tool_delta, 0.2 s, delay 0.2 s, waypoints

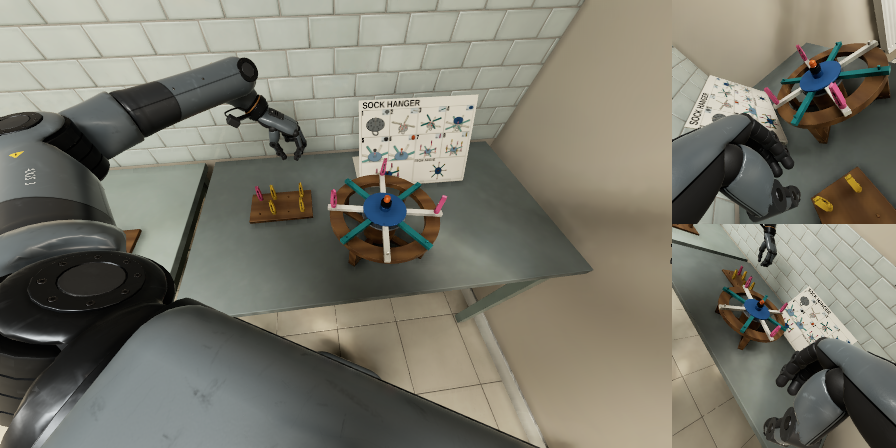R 521 292 130, 0 100 1, -53 0 85, 38, tips 17 20 124, 26 74 124, 6 74 124, -13 40 67. L -138 434 567, 2 100 -2, -99 1 -11, 20, tips 17 -29 123, 25 -65 125, 6 -65 124, -13 -40 67. Base. Camera 1444, 0 81 58, 100 0 0

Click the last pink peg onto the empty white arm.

R500500500500500499501t500499500i500500500m500500500r500500500 L500556517498499500499t501500501i500500500m500500500r500500500 B500500500
